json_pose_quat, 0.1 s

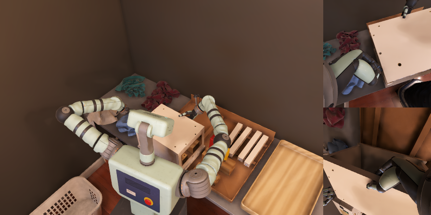R 532 68 213, -64 76 -9, 12 -2 -99, 11, tips 14 14 104, 18 37 104, 4 37 104. L 378 288 228, -30 -47 -83, -95 6 30, 0, tips 18 -37 67, 15 -39 104, 5 -37 62. Base. Camera -439 -452 1373, 60 40 -69, 48 -87 -9
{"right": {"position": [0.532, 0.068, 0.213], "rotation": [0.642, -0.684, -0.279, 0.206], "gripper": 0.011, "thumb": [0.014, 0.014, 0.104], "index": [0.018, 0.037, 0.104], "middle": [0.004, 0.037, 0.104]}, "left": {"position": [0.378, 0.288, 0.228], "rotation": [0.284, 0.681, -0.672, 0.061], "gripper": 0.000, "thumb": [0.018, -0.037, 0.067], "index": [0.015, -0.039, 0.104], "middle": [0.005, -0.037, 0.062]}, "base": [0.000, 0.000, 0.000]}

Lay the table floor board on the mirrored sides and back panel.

{"right": {"position": [0.530, 0.069, 0.213], "rotation": [0.639, -0.686, -0.281, 0.206], "gripper": 0.000, "thumb": [0.020, 0.066, 0.075], "index": [0.010, 0.003, 0.071], "middle": [0.007, 0.014, 0.083]}, "left": {"position": [0.376, 0.288, 0.229], "index": [0.015, -0.040, 0.105], "middle": [0.004, -0.036, 0.062]}}
